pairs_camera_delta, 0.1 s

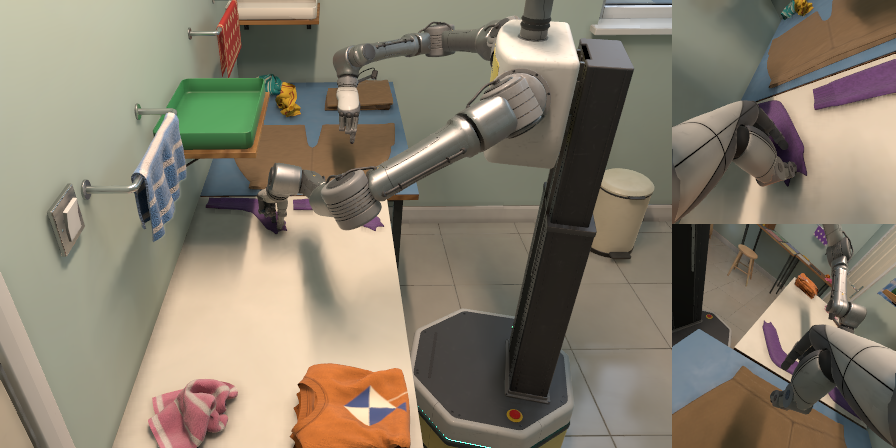R 52 -282 1856, 1 82 57, -3 57 -82, 22, tips 14 24 134, 16 78 136, 7 47 80, -11 43 72. L -174 -6 1714, 0 82 57, 51 48 -71, 12, tips 15 -31 134, 16 -70 136, 7 -47 80, -11 -43 72. Base. Camera 984, -1 -82 -57

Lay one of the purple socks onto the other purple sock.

R: position x=+0 y=+0 z=+0 grip=-1 thumb thumb_x=+0 thumb_y=-1 thumb_z=+0 index index_x=+0 index_y=+0 index_z=+0 middle middle_x=+0 middle_y=+0 middle_z=-1 ring ring_x=+0 ring_y=+0 ring_z=-1 | L: position x=+0 y=+3 z=+1 rotation rx=+0.0 ry=+0.0 rz=-0.1 grip=-6 thumb thumb_x=+1 thumb_y=-6 thumb_z=-1 index index_x=+1 index_y=+6 index_z=-1 middle middle_x=+0 middle_y=+0 middle_z=-1 ring ring_x=+1 ring_y=+0 ring_z=-1 | base forward=+0 left=+0 turn_left=+0.0
